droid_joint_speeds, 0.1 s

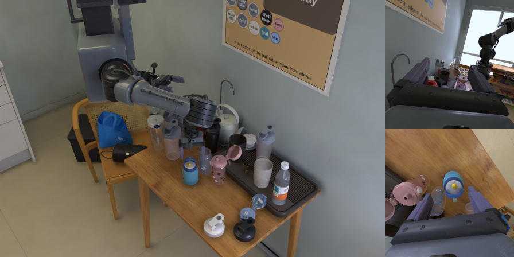R joints 88 40 -123 123 -60 -19 86, 324 -192 180, 0 1 -100, -99 14 0, 86. L joints -3 72 -73 131 45 24 -149, 312 147 353, 70 -70 17, -71 -71 0, 94. Torso joints 539. Base. Camera 87 -1533 1410, 14 77 -62, 98 -19 -2

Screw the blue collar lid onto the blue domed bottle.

[0.07, 0.44, -0.01, -0.35, 0.09, 0.22, -0.51, 0.09, 0.00, 0.01, 0.00, 0.00, 0.00, 0.00, 0.00, 0.00, 0.000, 0.000, 0.000, 0.00]
